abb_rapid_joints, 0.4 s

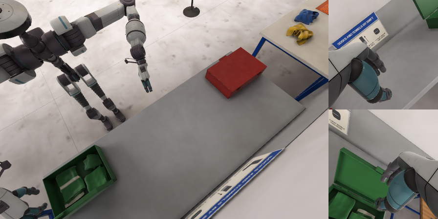R joints 144 42 -120 80 98 -62 35, 865 -283 1267, -10 1 -99, 99 2 -10, 46, tips 21 25 153, 30 92 155, 6 91 155. L joints 126 108 -118 133 58 -31 24, 519 443 1025, 30 -7 -95, -92 25 -31, 48, tips 21 -24 154, 30 -92 155, 6 -93 155. Torso joints 498. Base. Camera 1151 234 1988, -38 19 -90, 58 81 -7
T_ROB_R: MoveAbsJ [143.8,41.7,-120.3,79.5,98.5,-61.5,34.6], vmax, fine, tool0;
T_ROB_R: g_MoveTo 46.3;
T_ROB_R: Set_thumb [21.1,24.7,153.4];
T_ROB_R: Set_index [29.6,91.6,154.8];
T_ROB_R: Set_middle [5.8,91.2,154.6];
T_ROB_L: MoveAbsJ [126.1,107.6,-118.2,132.8,57.7,-30.9,23.8], vmax, fine, tool0;
T_ROB_L: g_MoveTo 48.4;
T_ROB_L: Set_thumb [21.4,-23.7,153.7];
T_ROB_L: Set_index [29.7,-92.3,154.8];
T_ROB_L: Set_middle [6.3,-92.7,154.7];
Set_torso [498.0];
Set_base [0.0,0.0,0.0];

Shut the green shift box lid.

T_ROB_R: MoveAbsJ [139.3,35.5,-118.7,66.7,102.8,-63.7,27.9], vmax, fine, tool0;
T_ROB_R: g_MoveTo 46.2;
T_ROB_R: Set_thumb [21.2,24.9,153.4];
T_ROB_L: MoveAbsJ [126.1,107.6,-118.4,132.7,57.6,-30.7,23.8], vmax, fine, tool0;
T_ROB_L: g_MoveTo 48.8;
T_ROB_L: Set_thumb [21.4,-23.2,153.6];
T_ROB_L: Set_index [29.8,-93.0,154.9];
T_ROB_L: Set_middle [6.3,-92.8,154.7];
Set_torso [498.9];
Set_base [0.0,0.2,0.0];
